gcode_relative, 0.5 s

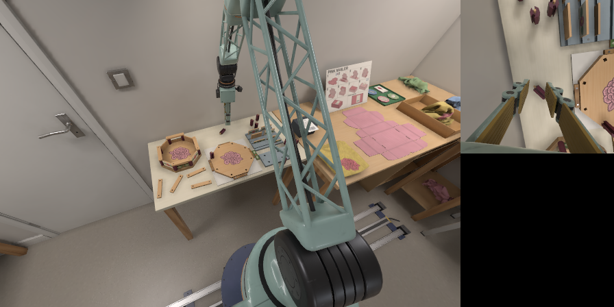R 856 -109 98, 0 0 -100, -96 27 0, 40. Camera 51 183 807, 59 -23 -78, -36 -93 0

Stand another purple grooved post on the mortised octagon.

G91 G1 X-4.3 Y29.1 Z-20.9 A0.1 B0.3 C38.3 S40.3
